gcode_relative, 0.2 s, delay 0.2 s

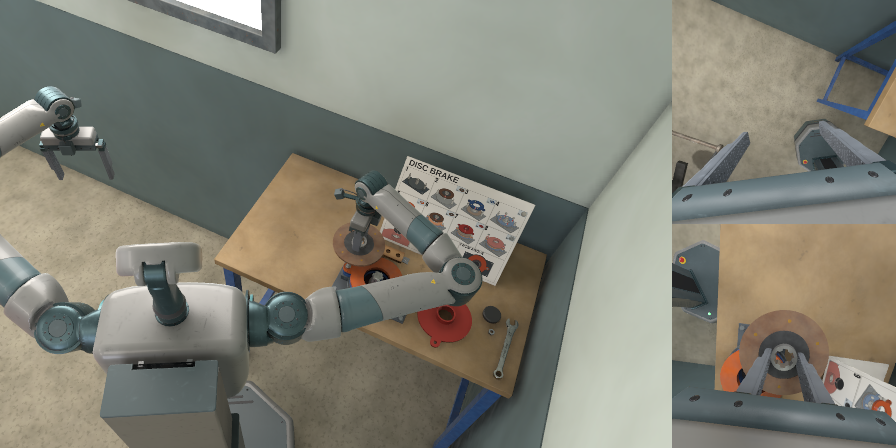R 430 -478 138, 1 0 -100, 87 -49 1, 46. L 595 323 270, 0 0 -100, 0 -100 0, 128. Base. Camera -464 -218 1442, 59 -12 -80, -8 -99 8

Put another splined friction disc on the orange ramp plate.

T1 G91 G1 X-25.4 Y-14.0 Z-6.8 A0.0 B0.0 C0.0 S29.9
